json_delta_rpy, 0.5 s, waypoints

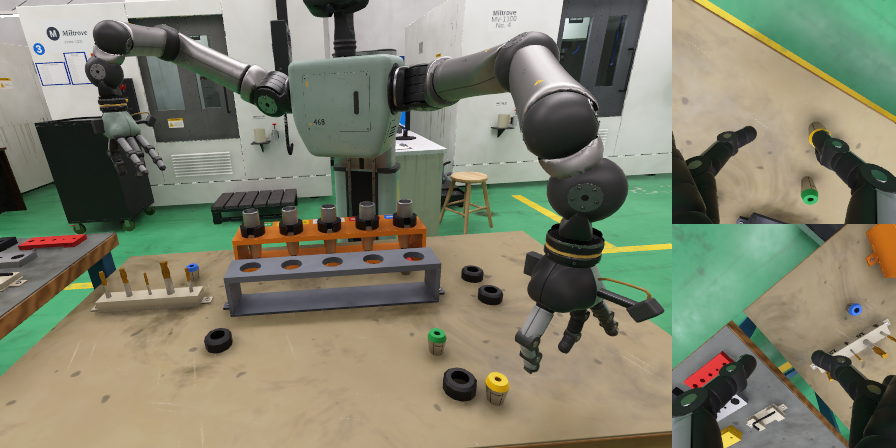R 478 -437 268, 1 1 -100, 12 99 1, 54, tips 0 -37 144, 23 102 129, 0 35 146, -23 101 131. L 622 517 90, 0 -1 -100, 78 -63 0, 54, tips 0 37 145, 23 -103 129, 0 -35 147, -23 -102 129. Base. Camera 1100 418 450, -85 -39 -36, -40 92 -5

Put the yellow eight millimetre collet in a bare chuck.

{"right": {"position": {"x": -0.4, "y": 0.0, "z": 0.2}, "thumb": {"thumb_x": 0.0, "thumb_y": -0.3, "thumb_z": 0.0}, "index": {"index_x": 0.0, "index_y": 0.1, "index_z": -0.1}, "middle": {"middle_x": 0.0, "middle_y": 1.2, "middle_z": -0.1}, "ring": {"ring_x": 0.0, "ring_y": 2.2, "ring_z": -2.1}}, "left": {"position": {"x": 8.3, "y": -35.2, "z": 6.9}, "rotation": {"roll": 0.5, "pitch": 0.2, "yaw": 10.9}, "grip": 0.35, "thumb": {"thumb_x": 0.0, "thumb_y": -3.5, "thumb_z": 0.0}, "middle": {"middle_x": 0.0, "middle_y": 3.8, "middle_z": 0.0}, "ring": {"ring_x": 0.0, "ring_y": -0.1, "ring_z": -0.1}}, "base": {"forward": 0.0, "left": -0.1, "turn_left": 0.0}}
